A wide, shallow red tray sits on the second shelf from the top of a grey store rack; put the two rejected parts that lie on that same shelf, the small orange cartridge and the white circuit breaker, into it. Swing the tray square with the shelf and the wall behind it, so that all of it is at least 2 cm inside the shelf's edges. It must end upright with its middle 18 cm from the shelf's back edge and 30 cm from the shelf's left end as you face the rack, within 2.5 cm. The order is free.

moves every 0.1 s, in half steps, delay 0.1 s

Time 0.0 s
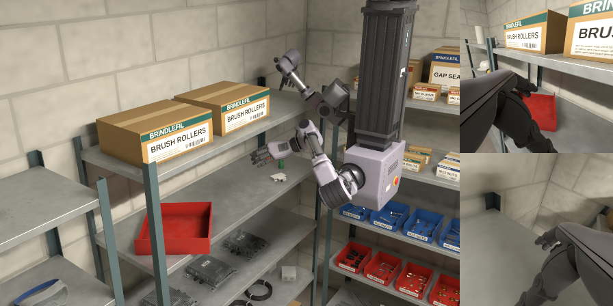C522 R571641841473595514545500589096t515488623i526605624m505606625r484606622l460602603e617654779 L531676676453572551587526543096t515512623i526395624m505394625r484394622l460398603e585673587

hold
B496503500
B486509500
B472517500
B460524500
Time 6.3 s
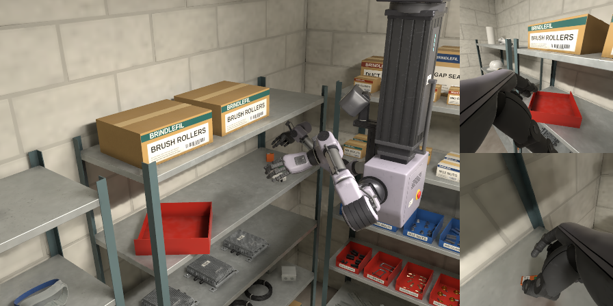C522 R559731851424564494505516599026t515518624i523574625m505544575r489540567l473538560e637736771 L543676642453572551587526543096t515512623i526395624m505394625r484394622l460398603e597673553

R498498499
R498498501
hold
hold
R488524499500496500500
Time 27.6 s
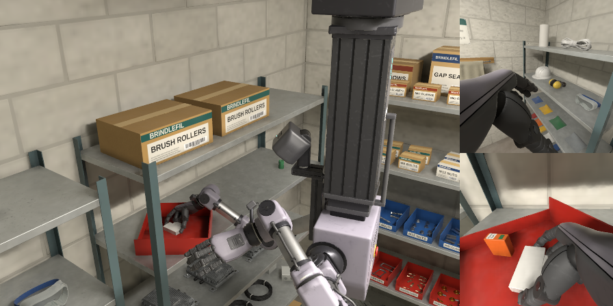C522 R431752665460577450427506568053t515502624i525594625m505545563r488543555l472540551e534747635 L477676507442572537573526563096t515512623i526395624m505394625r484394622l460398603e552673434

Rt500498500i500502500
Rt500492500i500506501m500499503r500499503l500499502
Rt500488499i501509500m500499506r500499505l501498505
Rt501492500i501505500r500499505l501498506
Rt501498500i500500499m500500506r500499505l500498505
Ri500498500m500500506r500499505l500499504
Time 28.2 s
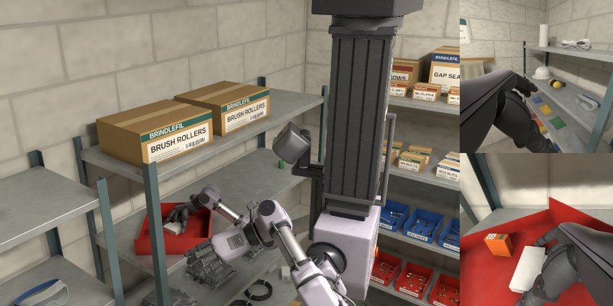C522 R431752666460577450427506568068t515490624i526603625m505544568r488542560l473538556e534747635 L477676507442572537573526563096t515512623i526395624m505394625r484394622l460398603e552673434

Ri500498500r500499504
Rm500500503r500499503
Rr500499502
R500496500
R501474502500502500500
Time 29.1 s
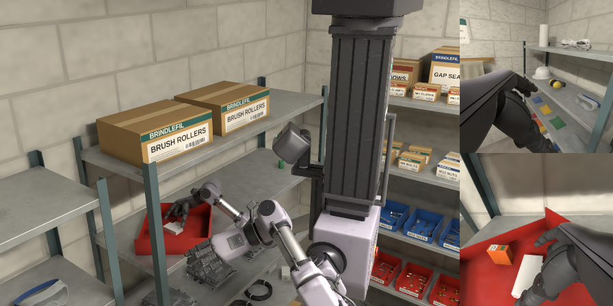C522 R433743667455576452431505572065t515492624i525600625m505544574r489540566l473537559e533746636 L477675507442572537573526563096t515512623i526395624m505394625r484394622l460398603e552673434

R545452551498534508500
R549458552497534510500
R551462553497536510500
R551464553500536508500
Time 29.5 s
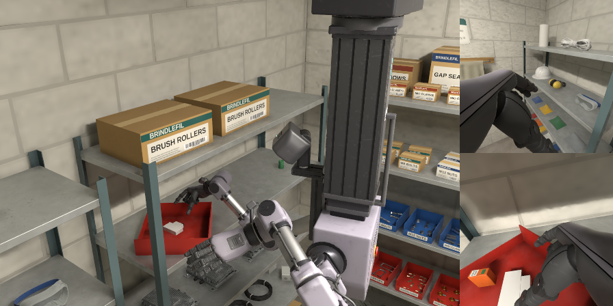C522 R442733678440572464450502587065t515492624i525600625m505544574r489540566l473537559e536749637 L477676507442572537573526563096t515512623i526395624m505394625r484394622l460398603e552674434

R549464552500536508500
R550466550500534508500
R545472545500530508500
R533478535500524506500
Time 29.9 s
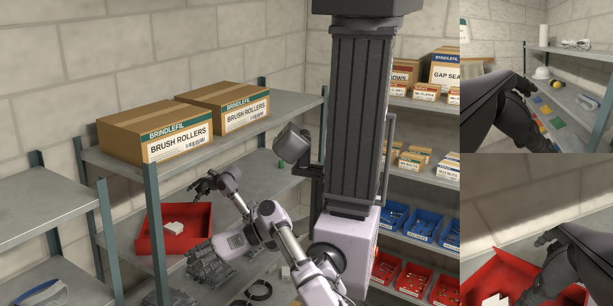C522 R452725690428567481475500597065t515492624i525600625m505544574r489540566l473537559e538752639 L477676507442572537573526563096t515512623i526395624m505394625r484394622l460398603e552674434

R524484526499518504500
R512490514499510502500
hold
hold
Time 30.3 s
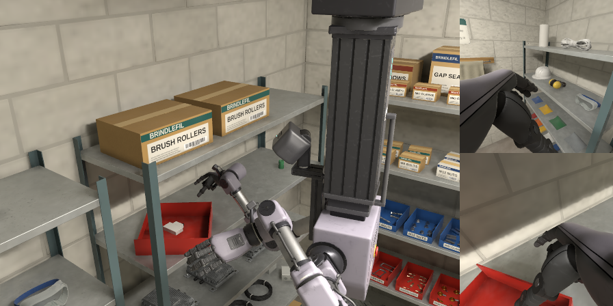C522 R458721696424564491488500599065t515492624i525600625m505544574r489540566l473537559e539752641 L477676507442572537573526563096t515512623i526395624m505394625r484394622l460398603e552674434

hold
Ri500501500m500500501
Rt500499500i500502500m500501512r500499505l500500501
Rt500497499i500503499m500509531r500501524l501497514
Rt500496499i500504499m500538546r499527550l499511539
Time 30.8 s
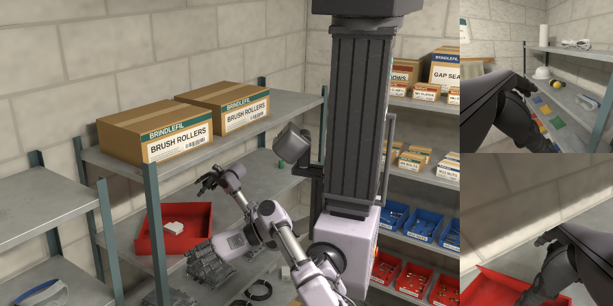C522 R458721696424564491488500599067t515491624i526602625m505544588r489538574l473536563e539752641 L477676507442572537573526563096t515512623i526395624m505394625r484394622l460398603e552673434

Rm500559537r496554550l492543547
Rm500552518r495563528l487564528
Rm500525502r497535507l490550506
Rm500510499r498518498l495523495
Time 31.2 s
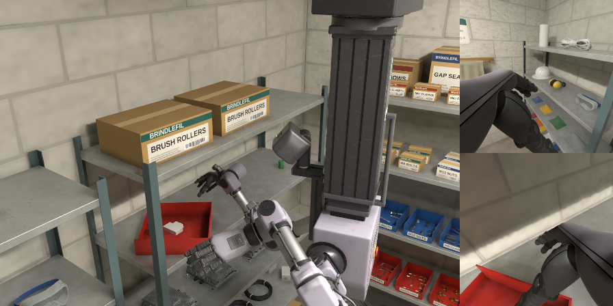C522 R458721696424564491488500599096t515488623i526605624m505601626r485595624l464587609e539752640 L477676507442572537573526563096t515512623i526395624m505394625r484394622l460398603e552673434

Rr499507498l498509496
R494512498t500503501i499494501m500496500r500500499l502492503
R486534498t500506501i499491501m500490500r501493499l502491504
R482550497t500509501i499489500m500488500r501489500l502491504
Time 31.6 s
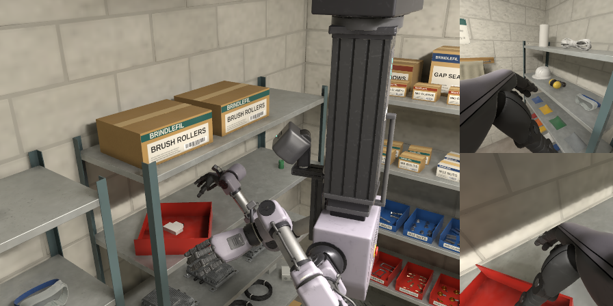C522 R457723696424564491488500599096t515489624i526601625m505603625r484602622l462593607e539752640 L477676507442572537573526563096t515512623i526395624m505394625r484394622l460398603e552673434

R484556497t500510500i499490500m500489500r501489500l501495501
R490552499t500511500i499490500m500489500r501490500l502493500
R496550501t500511500i499490500m500489500r501490500l502491500
R498544499t500511500i499489500m500489500r501490500l502491500
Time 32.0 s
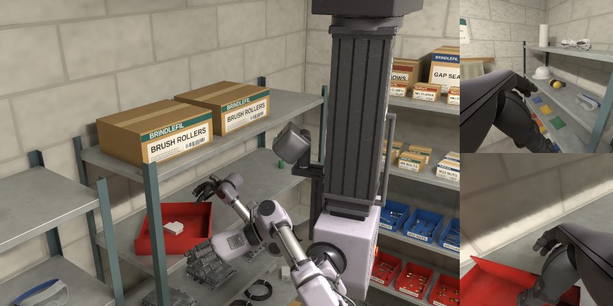C522 R454735695424564491488500599067t515504624i524586625m505586625r486587622l465582609e543758637 L477676507442572537573526563096t515512623i526395624m505394625r484394622l460398603e552673434

R500538500t500511500i499489500m500489500r501489500l502490500
R500528500t500511500i499489500m500489500r501489500l501496500
Rt500511500i499493500m500490500r501489500l501496500
R500502500t500510500i500495500m500495500r500495500l501497500
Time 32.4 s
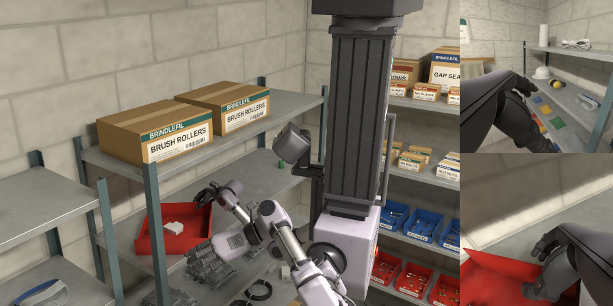C522 R454741695424564491488500599040t515518624i523573625m505572625r487573622l466574610e545761636 L477676507442572537573526563096t515512623i526395624m505394625r484394622l460398603e552673434

R500500500t500502500m500499500r500496500
Rt501515497i499489498m500495499
Rt500501500i500498500m500499500
Rt500504500i500498500m500499500
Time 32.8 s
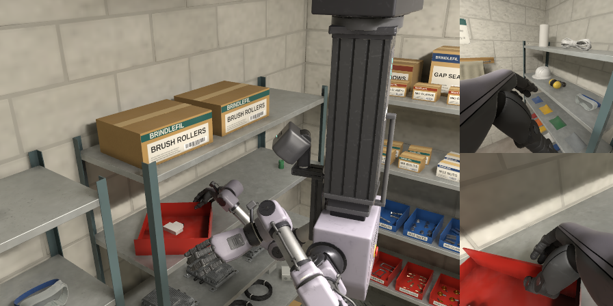C522 R454741695424564491488500599025t516528623i522566625m505568625r487570622l467571610e545761636 L477676507442572537573526563096t515512623i526395624m505394625r484394622l460398603e552673434

Rt499496501m500500501r500498500l500499500
Rt499502500i500496500m500496500r500495500l501495500
Rt500503500m500495500r500495500
Rt500504500i500496500m500495500r500495500l501495500
Rt500503500i500496500m500495500r500495500l501494500
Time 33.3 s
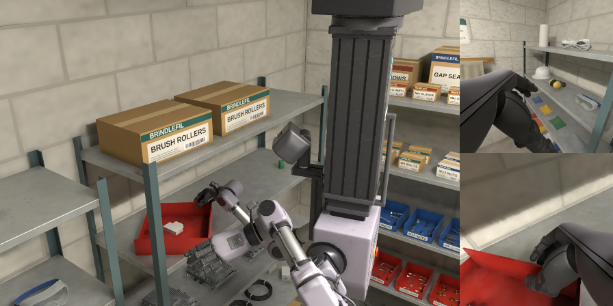C522 R454741695424564491488500599022t515528624i522564625m505565625r488565622l468567610e545761636 L477676507442572537573526563096t515512623i526395624m505394625r484394622l460398603e552673434

Rt500503500i500496500m500495500r500495500l501494500
Rt500503500i500496500m500495500r500495500l501494500
Rt500503500i500496500m500495500r500495500l501494500
Rt500504500i500496500m500495500r500495500l501494500
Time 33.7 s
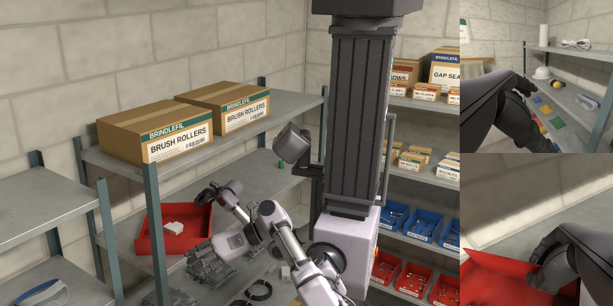C522 R454741695424564491488500599013t515531624i522560625m505559625r488559622l469560610e545761636 L477676507442572537573526563096t515512623i526395624m505394625r484394622l460398603e552673434

Rt500504500i500495500m500495500r500494500l501494500
Rt500504500i500495500m500495500r500494500
Rt500504500i500495500m500496500
Rt500504500i500496500m500497500
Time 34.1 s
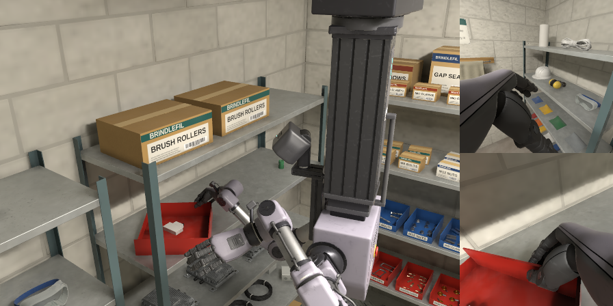C522 R454741695424564491488500599003t515536624i521554626m505553626r489552622l471553610e545761636 L477676507442572537573526563096t515512623i526395624m505394625r484394622l460398603e552673434

Rt501514495i499493497m500496498r500496500l501497500
Rt504529486i499485492m500492495
Rt506540476i498479488m500489493r501493497
R502500501500504500500t506538477
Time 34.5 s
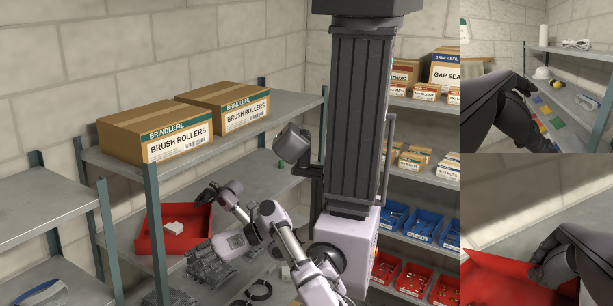C522 R454741695424564491488500599000t515538624i521552625m505551625r489550623l471550610e545761636 L477676507442572537573526563096t515512623i526395624m505394625r484394622l460398603e552673434

R503500503500512500500t506538478i498478489m500488494r501491496l500498500
R507500506500518500500r501492496
R508500507500522500500i498479489
R510500507500526500500r501491496l500496498
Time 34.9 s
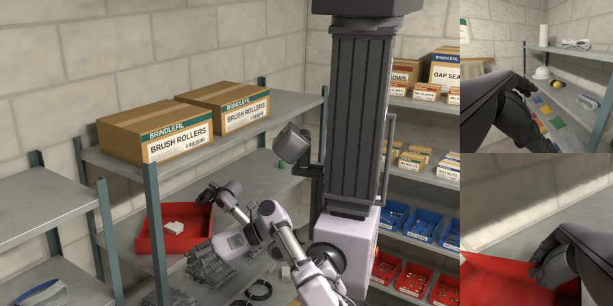C522 R455741696423564498497500600000t515538624i521551625m505551625r489550623l471550610e544761633 L477676507442572537573526563096t515512623i526395624m505394625r484394622l460398603e552673434

R510500509498532499500
R510500509498534501500
R512500510499532502500
R513500512500534500500
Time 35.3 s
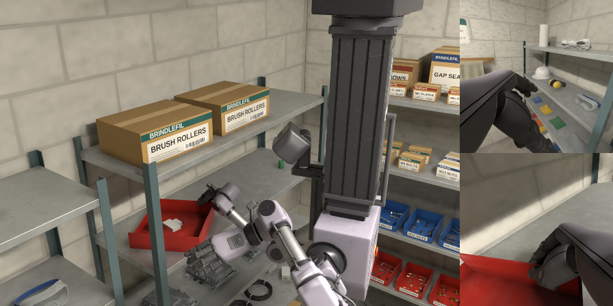C522 R457741698424564512516500599000t514538624i521551625m505551625r489550623l471549610e543760630 L477676507442572537573526563096t515512623i526395624m505394625r484394622l460398603e552673434

R511500512498534499500
R509500511498534499500
R508500509498532499500
R506500508498530499500i498481490r501490495l500497499
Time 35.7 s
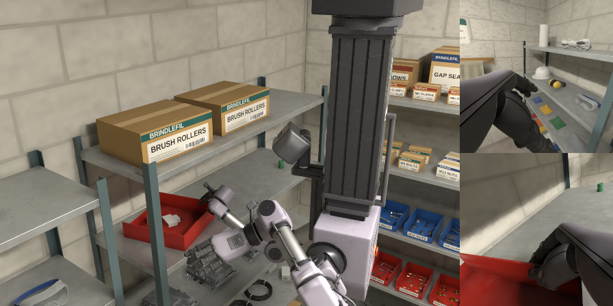C522 R460741702430564532541499591000t514538624i521551625m505551625r489550623l471549609e539757628 L477676507442572537573526563096t515512623i526395624m505394625r484394622l460398603e552673434

R503500505499528502500
R501500504499526502500
R499500502498522499500
R499500502498516499500
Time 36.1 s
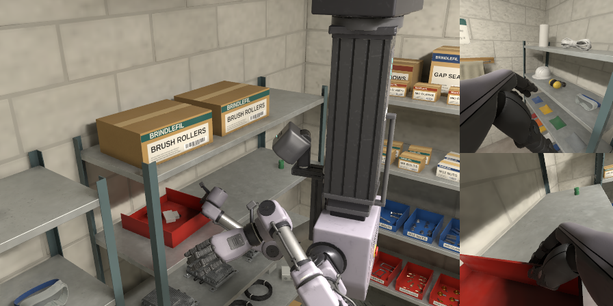C522 R461741703436564543556499583000t514538624i521551625m505551625r489550623l471550610e537754628 L477676507442572537573526563096t515512623i526395624m505394625r484394622l460398603e552673434

R499500502498512501500
R499500502499508502500
hold
hold
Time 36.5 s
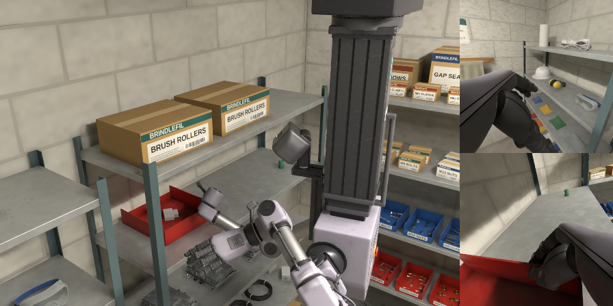C522 R461741704440564548563500578000t514538624i521551625m505551625r489550623l471550610e536752628 L477676507442572537573526563096t515512623i526395624m505394625r484394622l460398603e552673434

R502500501498496499500
R502500501498488499500
R502500501499484502500
R502500501499480502500t508539478r501490495l499499500
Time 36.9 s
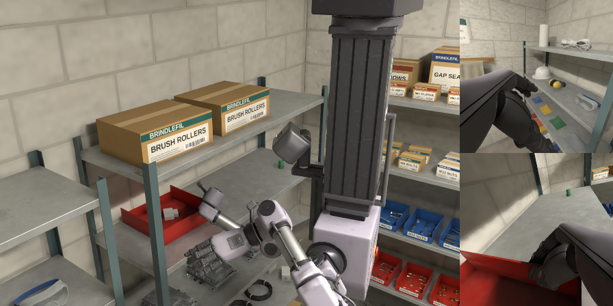C522 R461741704438564545558499581000t515538624i521551625m505551625r489549622l472548609e537754628 L477676507442572537573526563096t515512623i526395624m505394625r484394622l460398603e552673434

R502500501499480502500
R502500501500480500500l500499500
R502500501498482499500
R502500501498486499500
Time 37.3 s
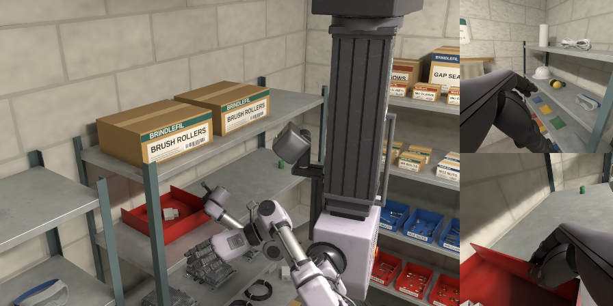C522 R461741704433564537548500588000t516538624i521552625m505550625r489547622l472547609e539756629 L477676507442572537573526563096t515512623i526395624m505394625r484394622l460398603e552673434

R502500501500488500500
R502500501500492500500t506539477i498479489m500490494r500494497
hold
R500500500498498501500
